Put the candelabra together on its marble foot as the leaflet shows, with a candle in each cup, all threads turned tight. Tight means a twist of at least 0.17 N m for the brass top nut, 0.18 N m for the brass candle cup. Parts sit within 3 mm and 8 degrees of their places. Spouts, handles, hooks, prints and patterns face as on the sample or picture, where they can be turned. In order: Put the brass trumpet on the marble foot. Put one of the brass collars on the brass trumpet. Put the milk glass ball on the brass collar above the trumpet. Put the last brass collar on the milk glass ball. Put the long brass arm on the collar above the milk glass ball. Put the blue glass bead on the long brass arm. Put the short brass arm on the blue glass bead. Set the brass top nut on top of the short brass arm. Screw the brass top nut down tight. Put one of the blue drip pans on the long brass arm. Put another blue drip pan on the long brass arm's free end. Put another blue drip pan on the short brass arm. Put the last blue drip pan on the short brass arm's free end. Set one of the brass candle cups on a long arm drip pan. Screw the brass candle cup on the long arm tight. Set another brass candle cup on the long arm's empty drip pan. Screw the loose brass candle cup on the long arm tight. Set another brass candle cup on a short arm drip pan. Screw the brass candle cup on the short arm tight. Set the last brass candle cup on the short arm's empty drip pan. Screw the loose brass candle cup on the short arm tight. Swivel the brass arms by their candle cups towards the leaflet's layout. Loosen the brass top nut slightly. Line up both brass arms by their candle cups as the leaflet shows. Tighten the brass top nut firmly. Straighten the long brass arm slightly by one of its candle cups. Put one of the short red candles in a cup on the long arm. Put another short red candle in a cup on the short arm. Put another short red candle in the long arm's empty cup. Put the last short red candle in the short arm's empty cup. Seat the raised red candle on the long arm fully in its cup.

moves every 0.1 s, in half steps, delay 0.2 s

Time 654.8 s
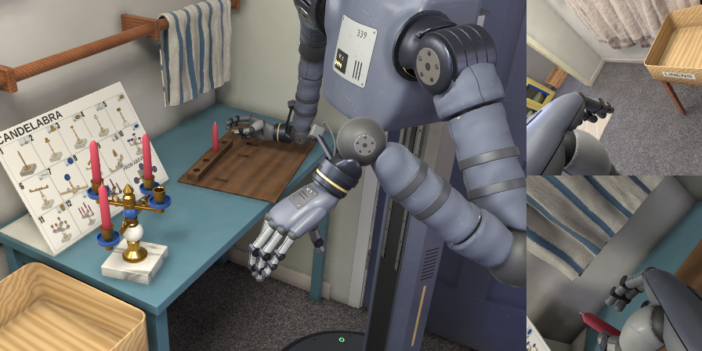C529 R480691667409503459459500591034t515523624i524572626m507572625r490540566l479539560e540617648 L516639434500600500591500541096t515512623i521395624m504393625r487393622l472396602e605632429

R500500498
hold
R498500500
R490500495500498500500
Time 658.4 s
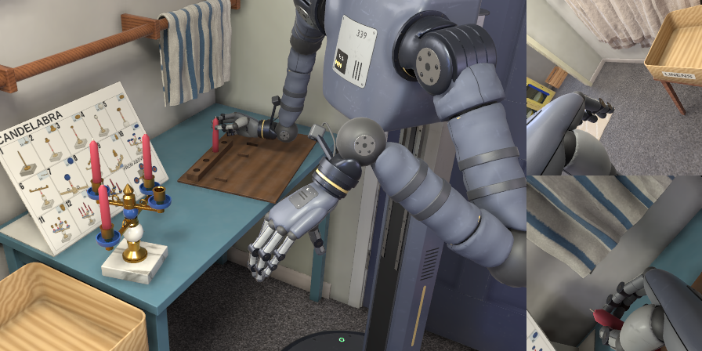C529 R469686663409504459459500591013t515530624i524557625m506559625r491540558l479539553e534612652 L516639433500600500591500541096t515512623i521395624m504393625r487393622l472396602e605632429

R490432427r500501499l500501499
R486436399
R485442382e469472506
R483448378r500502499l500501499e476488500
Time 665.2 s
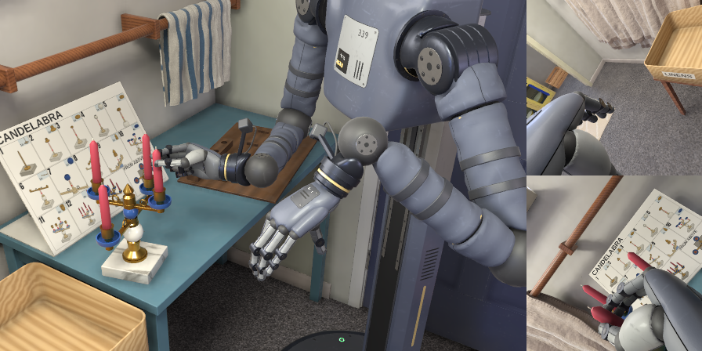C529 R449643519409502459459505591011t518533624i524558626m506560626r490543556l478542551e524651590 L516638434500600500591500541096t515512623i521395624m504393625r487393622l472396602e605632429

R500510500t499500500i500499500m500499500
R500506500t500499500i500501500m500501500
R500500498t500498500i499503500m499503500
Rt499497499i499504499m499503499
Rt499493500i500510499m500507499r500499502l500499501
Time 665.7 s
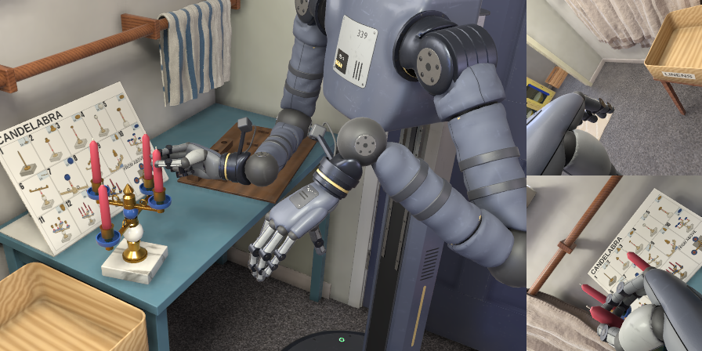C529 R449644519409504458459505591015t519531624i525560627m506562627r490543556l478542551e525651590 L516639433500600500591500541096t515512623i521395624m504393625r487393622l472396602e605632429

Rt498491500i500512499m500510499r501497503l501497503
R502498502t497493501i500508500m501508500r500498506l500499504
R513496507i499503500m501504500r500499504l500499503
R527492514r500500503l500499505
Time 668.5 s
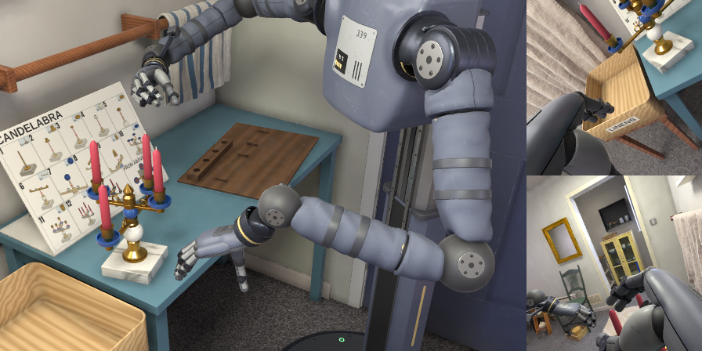C529 R449621552558537428437465431036t515521625i523572625m507572626r490540566l479539560e492586649 L484672460490599497595509470096t515512623i521395624m504393625r487393622l472396602e585640434

R481508490537474539500 L426570574503536508500
R483508491535474543500 L427564581502528506500
R485508491530472547500 L433554587500520504500
R487508493526470548500 L439546591
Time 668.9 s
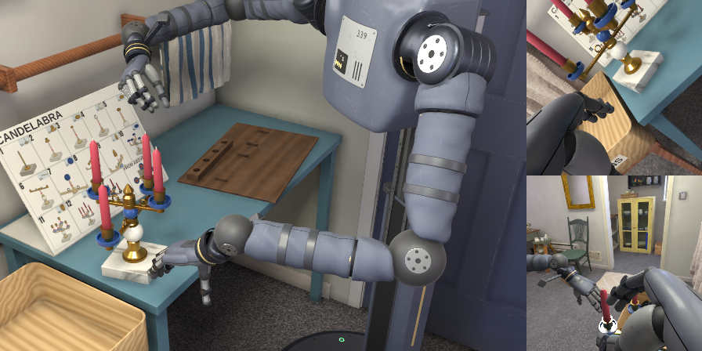C529 R445623552557569455459477412036t515521625i523572625m507572626r490540566l479539560e485587643 L467689474485599501579513440096t515512623i521395624m504393625r487393622l472396602e566641440

R489508493524468548500 L451542582502502502500
R489508493520468550500 L465540561
R491510491515470545500e487490489 L479534536
R492510493511474537500 L491524513
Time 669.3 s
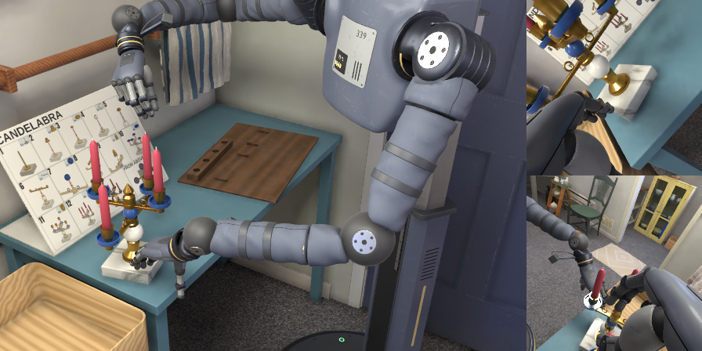C529 R440626551530594487490490401036t515521625i523572625m507572626r490540566l479539560e479587638 L452702495483598504571515431096t515512623i521395624m504393625r487393622l472396602e550642454

R494514496506482527500 L500518502
R498522498503490516500 L502514498
R500520500501496508500 L500510500
R500510500500498502500
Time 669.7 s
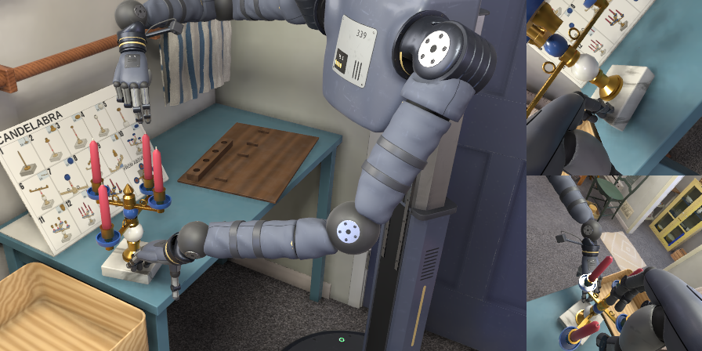C529 R437629550503600499511499401036t515521625i523572625m507572626r490540566l479539560e477586636 L449708500483598504571515431096t515512623i521395624m504393625r487393622l472396602e546641459

hold
L500504500i500499499
hold
R500508500t500506500i500495500m500494500 Li500498499
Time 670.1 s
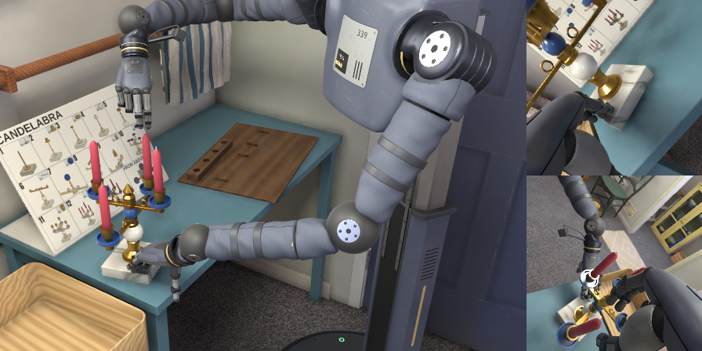C529 R437632550500600500513500401036t515521625i523572625m507572626r490540566l479539560e477586636 L449709500482598504571516431096t515512623i521395625m504394625r487393622l472396602e546641460

R498522500 L502508500i500496499m499499500
R498532498t500505500i500495500m500495500 L502510500
R498534498t500505499m500498499 L500512500i500496499
R498532500t501514496i499493498m500493497r500501498l500501498 L500512500
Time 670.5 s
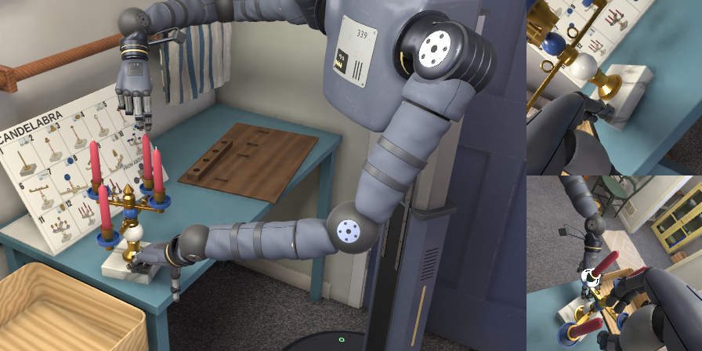C529 R437634550500600500513500401028t516525625i523569626m507568626r490540566l479539560e477587636 L449709500481598505571517431096t515512623i521396625m504394625r487393622l472396602e546642460

R496524502t500503499i500498499m500498499r500500501l500501500 Li500501500
R498514502t500507498i500495499m500496499r500500499l500500498
R498506500t499493502i501502501m500503502r500500501l500500501
Rr500500501
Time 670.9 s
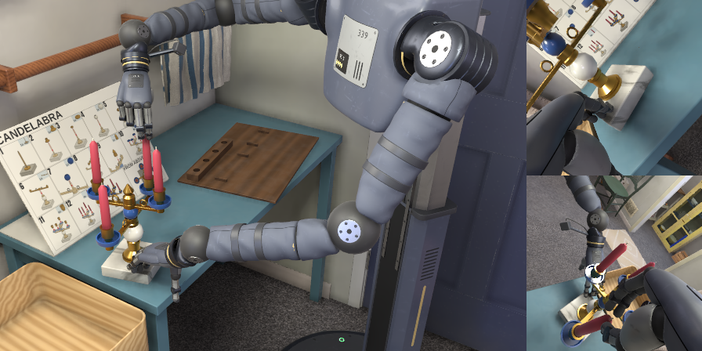C529 R437640550500600500513500401012t516535622i523563624m507562624r490540565l479539559e478589636 L449709500481598505571518431096t515512623i521394624m504394625r487393622l472396602e546642460

Lm500498501
hold
Ri500501500m500501500
Li500497499m500497501
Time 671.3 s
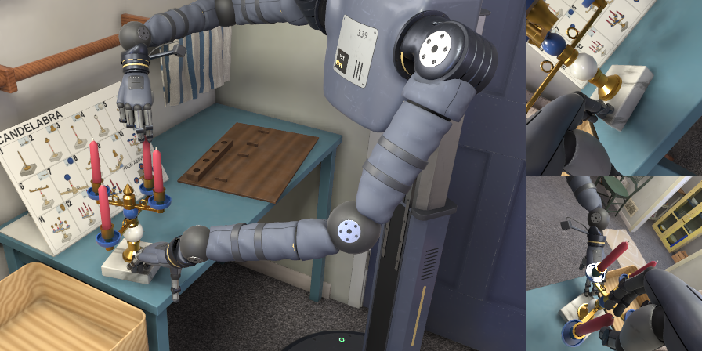C529 R437641550500600500513500401021t515529624i524565625m507565625r490540566l478539559e478589636 L449709500480598505571518431096t515512623i521396625m504395625r487393622l472396602e546642460

R496502500
Li500497499
R496502500 Lm500497500
R496502500 L500512500i501500500
Li500501500
Rt500504500i500497500m500495500
Rt500505500i500496500
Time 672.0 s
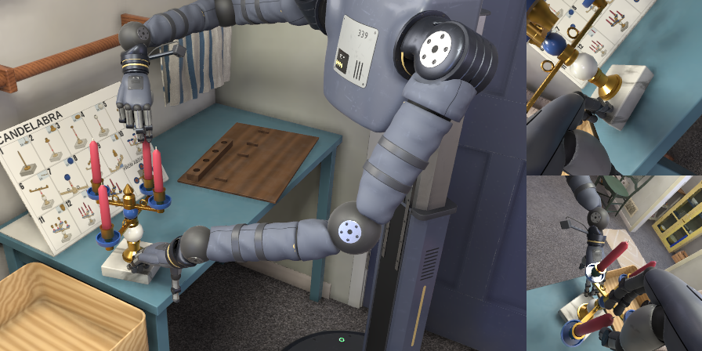C529 R436641550500600500513500401022t515528624i524565625m507565625r490540566l478539559e478589636 L449709500480598505571518431096t515512623i521394624m504394625r487393622l472396602e546642460

R498504500t500505500i500496500m500494500
Rt500504500i500496500m500494500
Rt500504500i500496500m500494500
Rt500499500i500495500m500500499
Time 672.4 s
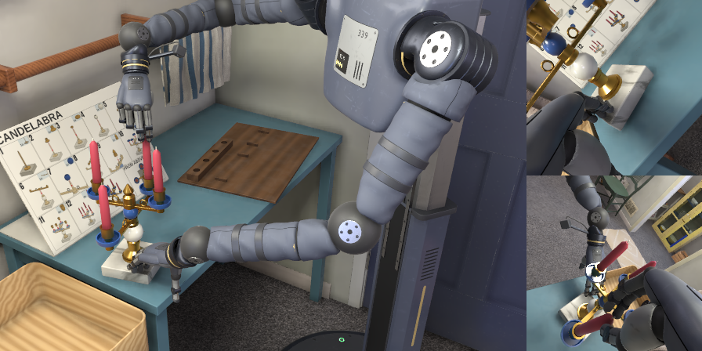C529 R437641550500600500513500401014t515533624i524562625m507560626r490540566l478539559e478589636 L449709500480598505571518432096t515512623i521394624m504393625r487393622l472396602e546642460

Ri500495500 Lm500498500
Ri500495500
Rt501516495i498495498m499492497r500500499l501500499
R496504502t503527490i498492496m499487495r500500497l501500497
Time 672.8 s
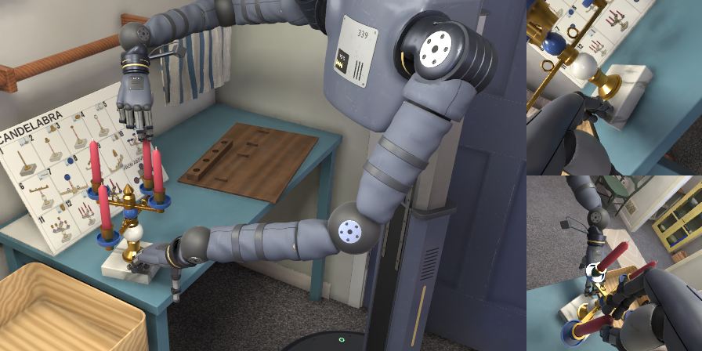C529 R437641550500600500513500401011t515532625i524557626m507559625r490540566l478539559e478589636 L449709500480598505571518432096t515512623i521394624m504393625r487393622l472396602e546642460

R496506500t502521493i498494497m499491497
R496510500t502517494r500500497
R496512500m500490496r500500497l500500498
R498512502t501515495m500491496l500500498
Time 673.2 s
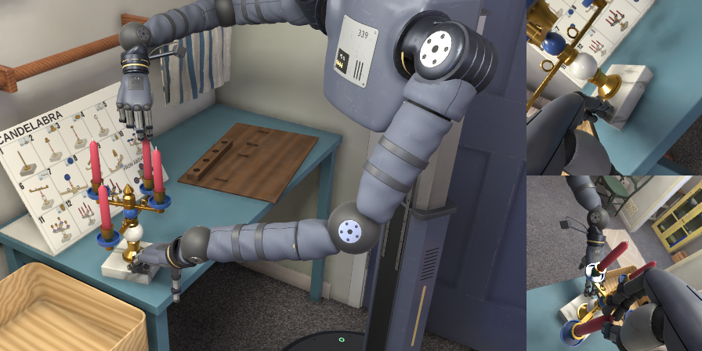C529 R437641550500600500513500401006t515536624i524556625m506557625r490540563l479540557e478589636 L449709500480598505571518432096t515512623i521394624m504393625r487393622l472396602e546642460

Rt501510497i499496498m500493497r500501498 Lm500499501
Rl500501499
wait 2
R498514502r500500501l500500501
R498516502
R498518502
R498520502
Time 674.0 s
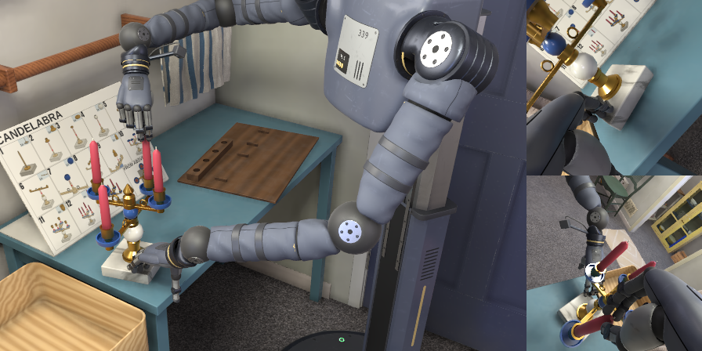C529 R436642549499600499513499401007t515535624i524557625m506557625r490541561l478540555e478590636 L449709500480598505571518432096t515512623i521394624m504393625r487393622l472396602e546642460

hold
Lm500500501
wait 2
R496522504 L498514500
R496524504 Lm501500500
R496526504t501513496m500494498 L498516500
R496528504
Rt501515495i499494498m500493497 Li500501501
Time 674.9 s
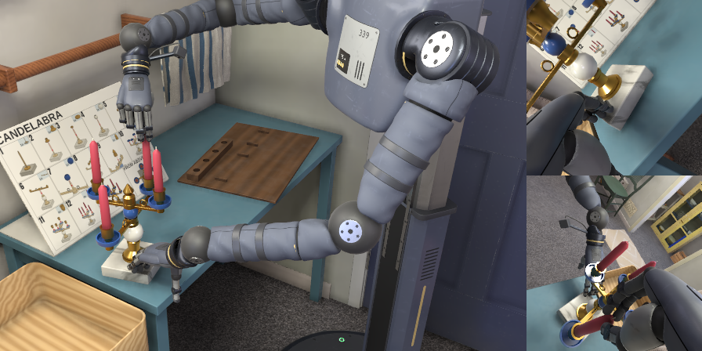C529 R436642549499600499513499401007t515534624i524557625m506557625r490541561l478540555e478590636 L449709500480598505571518432096t515512623i521394624m504393625r487393622l472396602e546642460

hold
Rt501517495i498493498m499492497 Lm500501501
Rt502518494m499491496r500501499
Rt502519493i498492497m499490496l501500499
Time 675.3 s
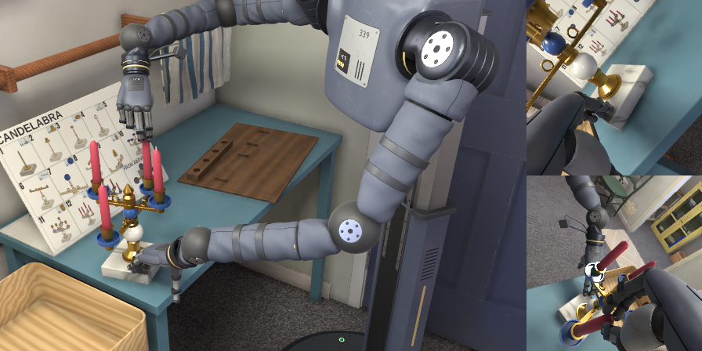C529 R436642550499600499513499401007t515535624i524557625m506557625r490541561l478540555e478590636 L449709500480598505571518432096t515512623i521394624m504393625r487393622l472396602e546642460

R498528504
R496530504t502521493i499491497
R496532504t502522492i498490496m500489495 Lm501502501
R498534504 Li501500500
Rt503524491i497489496m500488495r499500499l500500499
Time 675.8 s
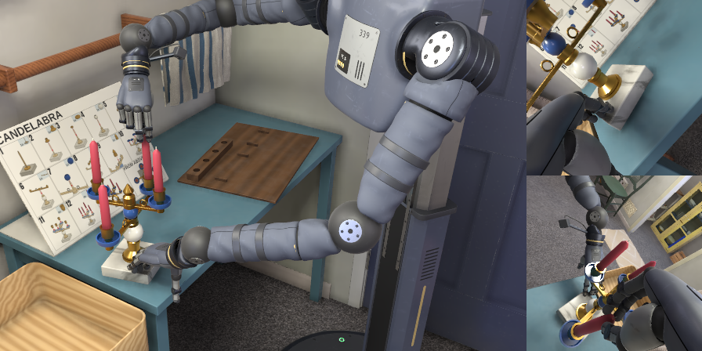C529 R436642549499600499513499401007t515535624i524557625m505557625r490542560l479540555e478590636 L449709500480598505571518432096t515512623i521395624m504393625r487393622l472396602e546642460

hold
Rt503526489i498488495m500487494
Li499500500m500502502
Rt503527488i497487495m500485493r500501499
R497536508t503528488 Lm500502502
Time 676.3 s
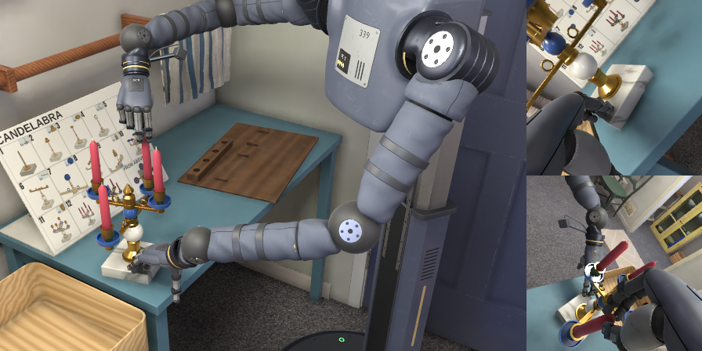C529 R436642549499600498513499401007t515536624i524557625m505558625r490541559l479540554e478590635 L449709500480598505571518432096t515512623i522394624m504393625r487393622l472396602e546642460

R497540510t504529487i497486494l500501499
R497542512t504530486i497485494m499483492r500500499
R497544512 Lm501503501
Rt504531485i496484493r500500499
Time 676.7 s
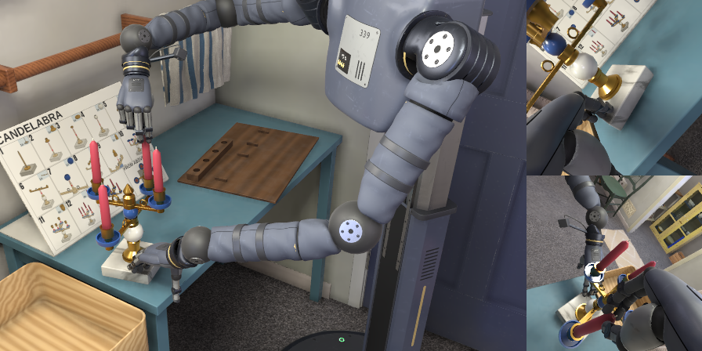C529 R436642549498600498513498401007t515536623i524558625m506558625r490542559l478540554e478590636 L449709500480598505571518432096t515512623i521394624m504393626r487393622l472396602e546642460

hold
Lm501503500
Rt504513493i496488495m502493496r500501499l500500499
Ri496488495 Lm500501501
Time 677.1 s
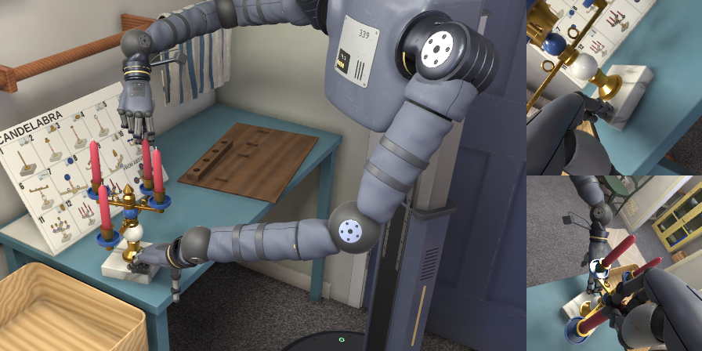C529 R437646551499600499513499401000t515553617i524553623m502549622r490542558l478541553e478591636 L449709500480598505571519432096t515512623i521394624m504394626r487393622l472396602e546642460

R498504500t504513493i496487495m501495498 Lm499501501
R498504504t505514492i496487494r500500499 Lm499501501
R497504508t505515490i496486493m500493497 L502514500
R495502510t504516489i497484492l501500499 Li501500500m500500502
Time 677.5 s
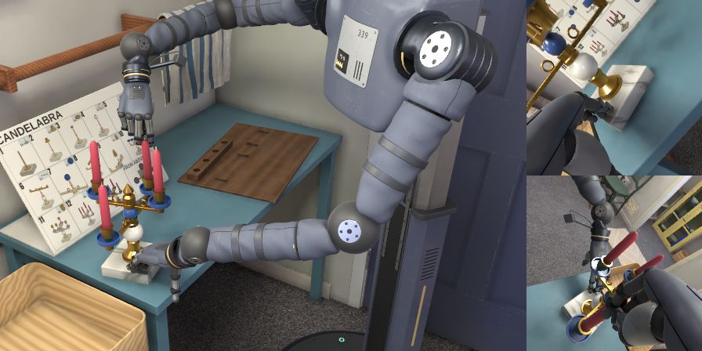C529 R436647551500600500513500401000t515558616i523551623m504543619r490543557l478541552e478591636 L449709500480598506571519432096t515512623i521394624m504394625r487393622l472396602e546642460

R495502510t505517489 Lm500500502
R495502510i495486493m499495497
R495502510t503517489
R495502508i496485493m499495498
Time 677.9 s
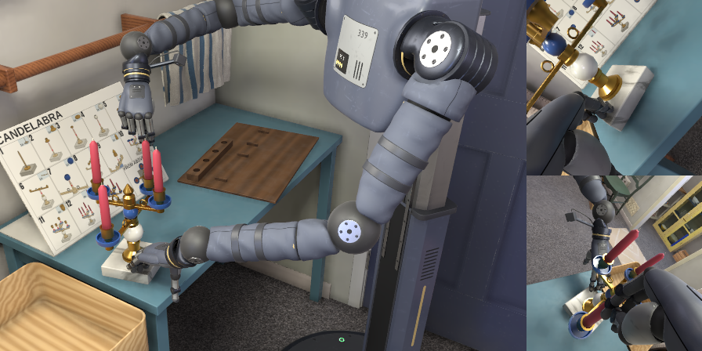C529 R436648553500600500513500401000t517558616i524549623m505541618r490543556l478541551e479590637 L449709500480598506571518432096t515512623i521394624m504394625r487393622l472396602e546642460

R496502504 Lm499500501
R496502502t504513492i498487494m500498500r500501498l500501499
Rt503507497i499490497m500502501l500501498
Rt502499501i499495499m499505502r500501498 L498502500500500500500m500499501
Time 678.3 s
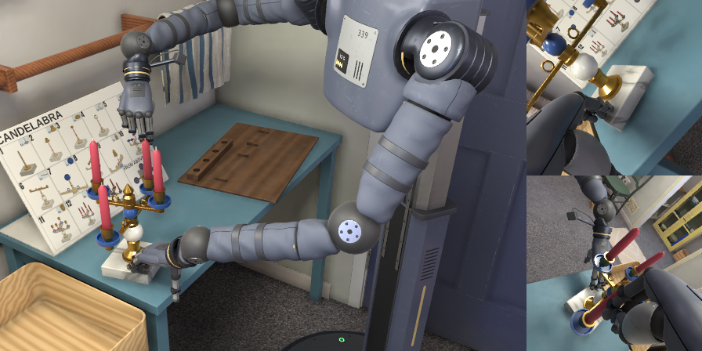C529 R436648555500600500513500401000t515557617i522550624m505539617r490543556l478541551e480590638 L449709500480598506571519432096t515512623i521394624m504394626r487393622l472396602e546642460

Rt500491505i498501502m500507503r499501498l500501498
Rt500484507i500503502m500510505l499501499 Lm500499500
Rt500485506i500502501r500500502l500499502 Lm500500499
Rr500499504l501498504
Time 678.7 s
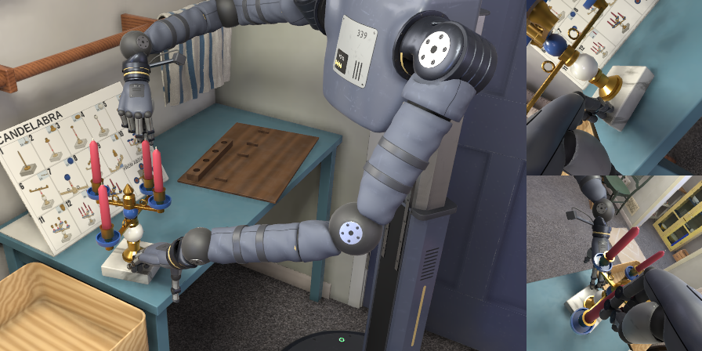C529 R435648555500600500513500401000t516556618i525550625m505543619r490544554l478543549e480590638 L449709500479597506570520432096t515512623i521394624m504394626r487393622l472396602e547642460

R500498500t499487504m500508504r500498505l502498504 Lm500500499
R500488506l501499503
R499476510i500501500r500499502l501499502
R499462510t498487504i501501500m499508505r500500502
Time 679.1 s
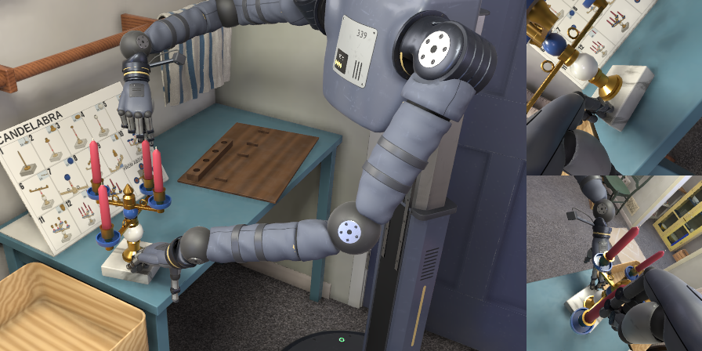C529 R436648555500600500513500401000t516555619i526552626m505543619r490542557l478541552e480590638 L449709500479598506570519432096t515512623i521394624m504393625r487393622l472396602e546642460

R502458506r500500501l500500501
R500472502t498487504l500500501 Li499500500
R500492500i501502501
hold
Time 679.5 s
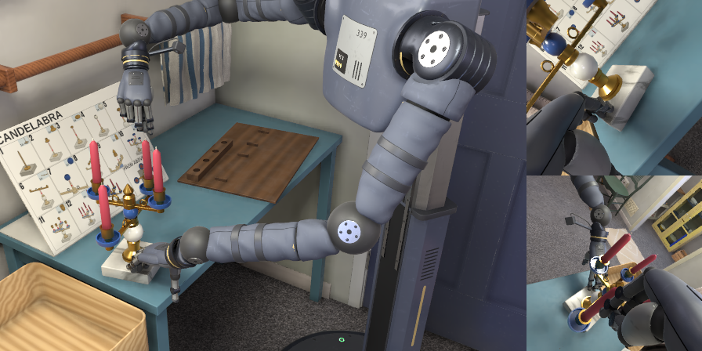C529 R435640557500600500513500401000t516554618i526551626m505543619r490542560l479540554e481587639 L449709500480598506570519432096t515512623i521394624m504393625r487393622l472396602e546642460

Rt497487504
Ri501502500
hold
R502500498t497489503i501502500
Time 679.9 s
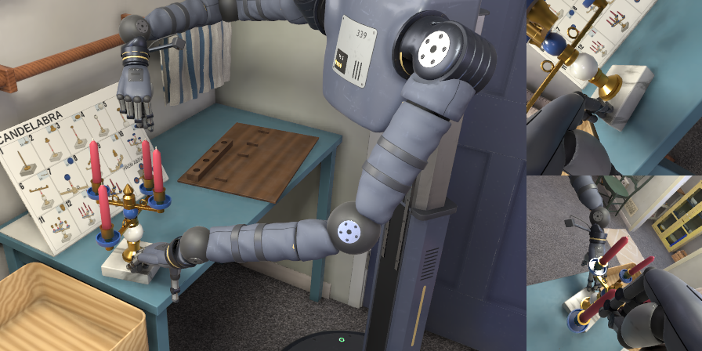C529 R435639557500600500513500401000t516552618i527552626m505544620r490542560l478540555e481587639 L449709500480598506570519431096t515512623i521394624m504393625r487393622l472396602e546642460

hold
Rt497490502m500503502r500498506l501499505 Lm500501501
Rt498492501i499499500
Rt500494502i498498500m501501501r500499505
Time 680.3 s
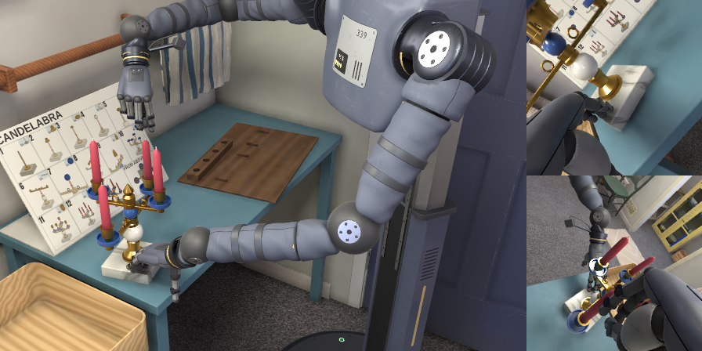C529 R436639557500600500513500401000t514541621i528554626m504551624r490542560l478540555e481587639 L449709500480598506570519432096t515512623i521394624m504393625r487393622l472396602e546642460

Rl500500501
Ri498498500m501500500
Rt501500501i499502501m501504501
R500488496t501492501i500513500m501516500 Lm500501500
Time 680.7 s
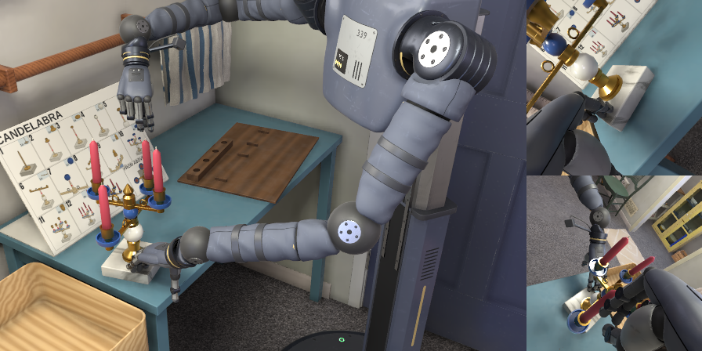C529 R436639557500600500513500401004t513533623i526552626m505552625r490540566l479539559e481587639 L449709500479598506570519432096t515512623i521394624m504393626r487393622l472396602e546642460

R503468492504500500500t501486501i500521500m500521500
R504470478508500503500i500518500m500516500
R507486460514500503500i499511499
R508498450518500501500t500498500 Lm500501500
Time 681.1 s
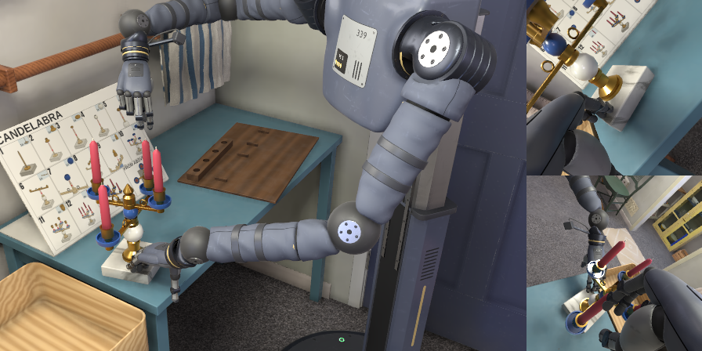C529 R436635556500600502513502401029t514524624i526567627m506569625r490540566l479539560e480586639 L449709500479598506570519432096t515512623i521394624m504394625r487393622l472396602e546642460

R508502448518500503500t501500500i499501499m501500500
R507504456516500503500
R506502468512500503500
R503500482508500503500
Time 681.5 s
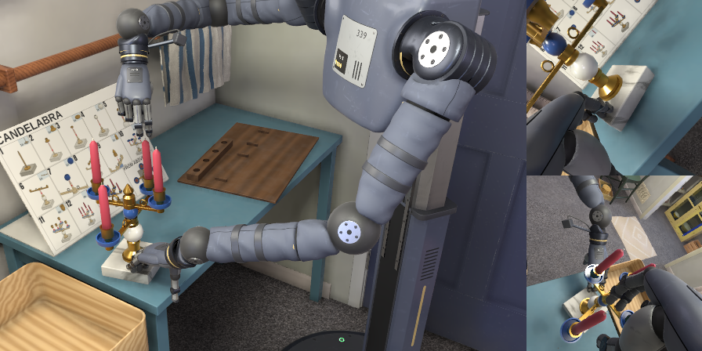C529 R438634546497599514513514402038t515520624i524573626m506573625r490540566l479539560e473588631 L449709500479598506570519432096t515512623i521394624m504393625r487393622l472396602e546642460

hold
hold
R500510502t500502500i500498500m500498500 L500504500498500498500
R500522504t500505500i500494500m500495500 L502506500496500496500
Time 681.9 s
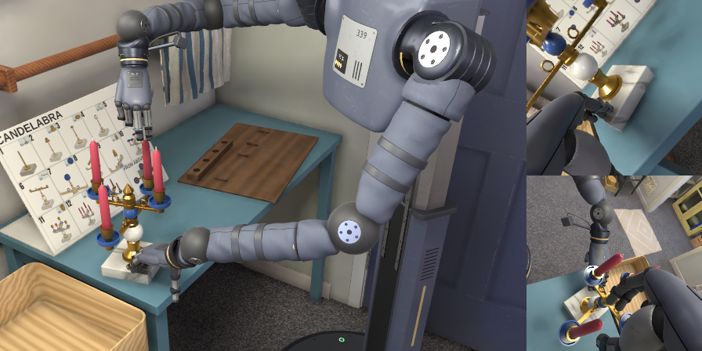C529 R438635542496598519513520403038t515520624i524573626m507573625r490540566l479539560e470589626 L449709500480598506570519432096t515512623i521394624m504393625r487393622l472396602e546642460

R497532508500500498500m500495500 L504510500496500494500
R497538508t500501500i500499500m500499500 L504512500496500494500i501501500m500502501
R497540508t500509499i499495499m500495499r500500499l500500499 L504514500m500503501
R495540508t500502500i500499500m500499500r500501500l501500500
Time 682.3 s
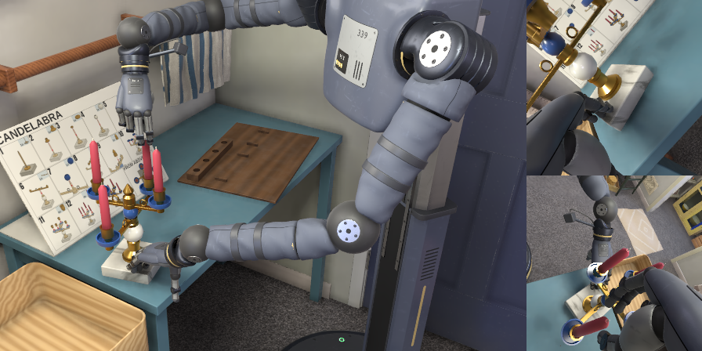C529 R438640544497598519513519403029t515524624i524568626m507568625r490540566l479539560e470590626 L449709500481598505571517431096t515512623i520393624m504392624r487393622l472396602e546642460

R495534508t500507499i499495499m500496499r500500499l500500499
R496526506502500500500t500498500i500501500m500501500r500500501l500500501 Li501502501m501504502
R498514504
R498504500
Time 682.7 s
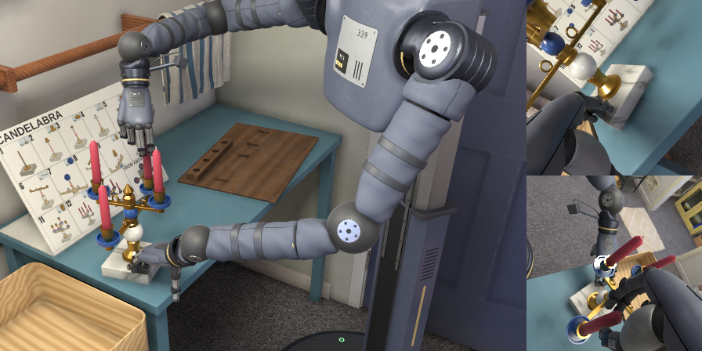C529 R438647545497598519513519403022t515529624i524566625m507566625r490540566l479539559e472593627 L449709500481598505571517431096t515512623i521394624m503392624r487393622l472396602e546642460

Lm501504502
hold
Li500502500m502505502
hold
L504514498
R496500500 Li500502501
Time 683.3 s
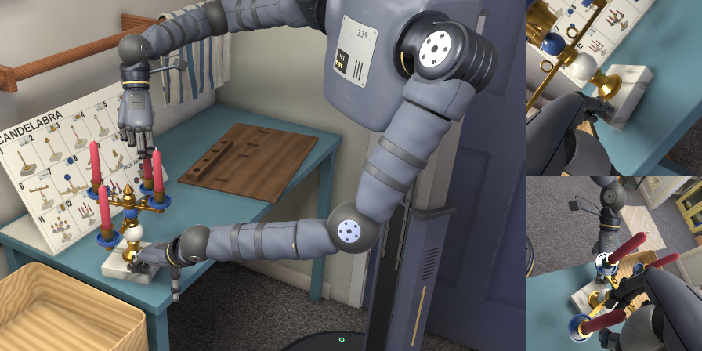C529 R438648546497598520513520403025t515527624i524567625m507567625r490540567l478539560e472593627 L449709500480598505571517432096t515512623i521395624m503393625r487393622l472396602e546642460

Li500503501
Li499505502
Li499506502m501506502
Li499507502m501506501
Rt500503500i500496500m500496500
R496502498 Li500507501m502506501
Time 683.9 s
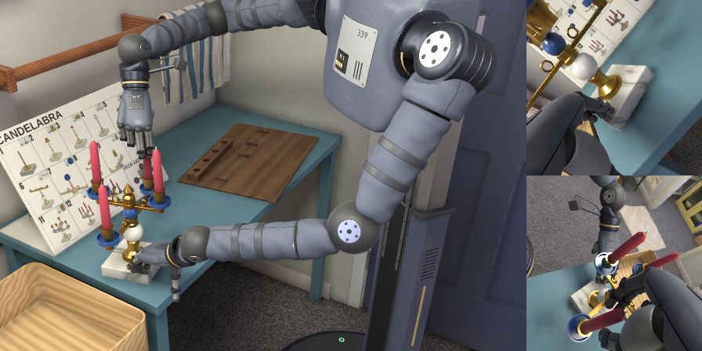C529 R437648546497598520513520403025t515527624i524567625m507567625r490540567l478539560e472593627 L449709500480598505571518432096t515512623i521397625m504393626r487393622l472396602e546642460

Rt500503500i500496500m500496500
R496500500t500503500i500496500m500496500 Li500508502
Ri500496500m500496500 Li500507502
R498500500t500503500i500501500m500496500 Li500508502
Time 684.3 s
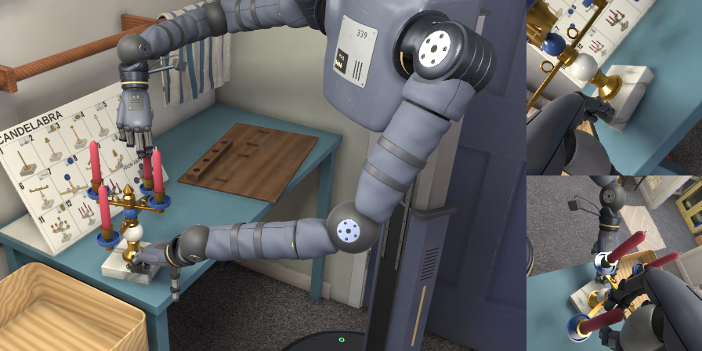C529 R437649545497598520513520403018t515530624i524563625m507563625r490540567l478539560e472593627 L449709500481598505571518432096t515512623i521399625m504394625r487393622l472396602e546642460

R498500502498500500500t500503501i500501500m499500500 Li500509502
R498500504496500500500m500501500
R500502506492500499500t500503499i500497499m500497499r500500499l500500499 Li499510502
R499502508490500499500t500508497i499493499m500494498r500500497l501500497 Lm502504501
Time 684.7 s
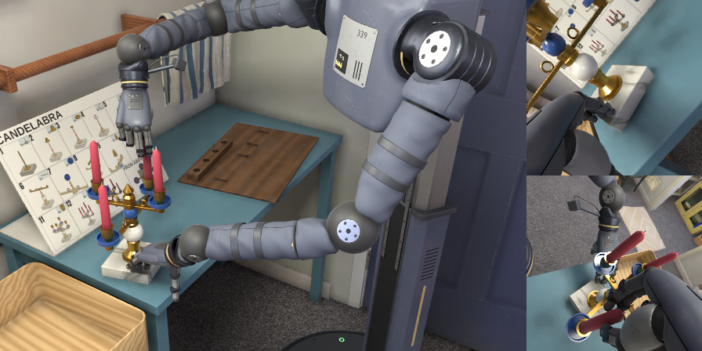C529 R437648546497598519513519403014t516533625i524563625m506560625r490540567l478539560e472593627 L449709500481598505571518432096t515512623i521399625m504394625r487393622l472396602e546642460

R499502510488500497500t501513495i498491498m499491497
R497502512486500497500t501515494i498492497r500500497l501501497
R497502512486500497500t502515494i499492497m500493497r500500497l501500497
R497502514488500499500t502516494i499490496m500492496r500500497l501500498
